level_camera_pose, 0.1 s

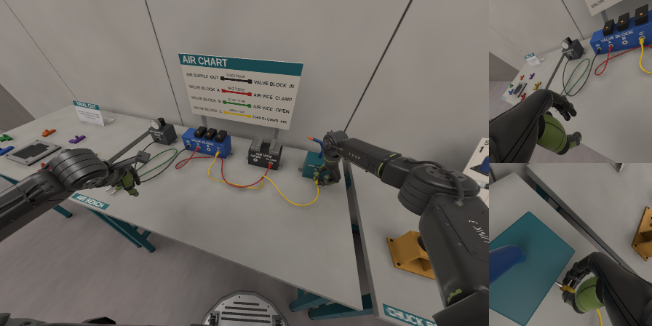R 335 576 473, -43 90 9, 86 44 -26, 8, tips 13 34 124, 23 57 125, 4 57 125, -11 43 56, -22 42 51. L -352 425 317, -1 100 0, 46 1 -89, 28, tips 15 -25 124, 24 -68 125, 7 -68 125, -10 -41 66, -21 -40 59. Base. Camera 628, 0 70 71, 100 0 0
R584644368457590509586544474008t500500500i500500500m500500500r500500500l500500500 L412606329499600500546501411028t500500500i500500500m500500500r500500500l500500500 B500500500

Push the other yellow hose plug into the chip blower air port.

R584644370457590509586544474000t501526489i498486494m500486492
